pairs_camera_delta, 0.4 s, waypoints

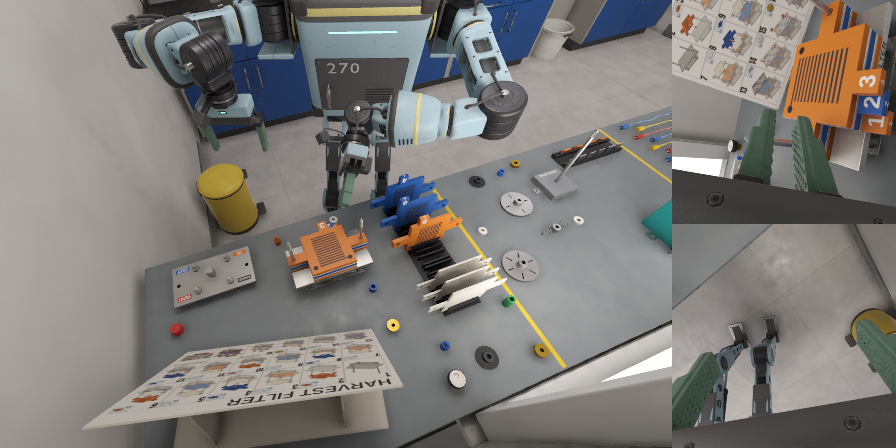R -232 -191 738, 4 58 82, -100 -2 6, 110. L 22 -54 720, -18 97 -13, -14 11 98, 15. Base. Camera 726, -4 -57 -82

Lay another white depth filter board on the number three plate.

R: position x=+0 y=+0 z=+0 | L: position x=+65 y=+1 z=-49 rotation rx=+19.1 ry=-6.4 rz=+4.0 | base forward=+0 left=+0 turn_left=+0.0
